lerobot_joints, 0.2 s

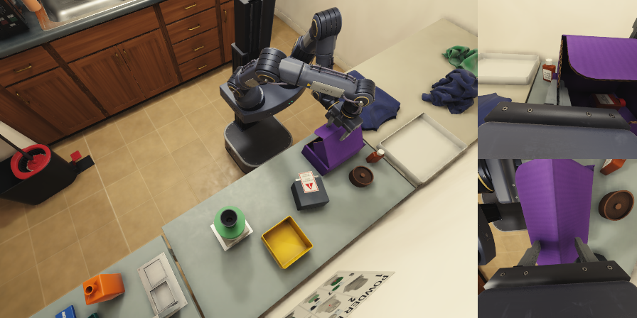R joints -17 42 18 65 -29 87 -53, 527 -42 182, -1 0 -100, 100 -1 -1, 69. L joints -52 52 -39 131 20 -65 5, 532 94 98, 99 -4 -17, -5 -100 -3, 2. Torso joints 438. Base. Camera 734 -655 956, -38 24 -89, 56 83 -1
{"right_j1.pos": -16.8, "right_j2.pos": 41.9, "right_j3.pos": 17.8, "right_j4.pos": 65.2, "right_j5.pos": -28.6, "right_j6.pos": 86.6, "right_j7.pos": -53.0, "right_grip.pos": 63, "left_j1.pos": -51.9, "left_j2.pos": 52.4, "left_j3.pos": -38.7, "left_j4.pos": 130.9, "left_j5.pos": 19.5, "left_j6.pos": -65.0, "left_j7.pos": 4.7, "left_grip.pos": 2, "t1.pos": 437.8, "forward.pos": 0.0, "left.pos": 0.0, "turn_left.pos": 0.0}

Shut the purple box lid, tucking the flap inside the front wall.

{"right_j1.pos": -16.3, "right_j2.pos": 40.2, "right_j3.pos": 17.2, "right_j4.pos": 71.1, "right_j5.pos": -31.1, "right_j6.pos": 78.4, "right_j7.pos": -51.3, "right_grip.pos": 39, "left_j1.pos": -51.9, "left_j2.pos": 52.3, "left_j3.pos": -38.7, "left_j4.pos": 130.9, "left_j5.pos": 19.4, "left_j6.pos": -64.6, "left_j7.pos": 4.6, "left_grip.pos": 4, "t1.pos": 437.7, "forward.pos": 0.0, "left.pos": 0.1, "turn_left.pos": 0.0}
